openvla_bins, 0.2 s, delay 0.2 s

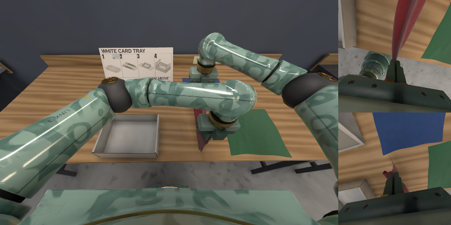R 144 -105 561, -1 58 81, 100 2 0, 2. L 143 91 421, 0 59 81, 100 0 1, 2. Base. Head 0 54. Camera 570, 0 -58 -81

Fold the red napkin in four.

131 133 135 128 128 128 6 129 133 136 128 128 128 7 128 128 128 128 128
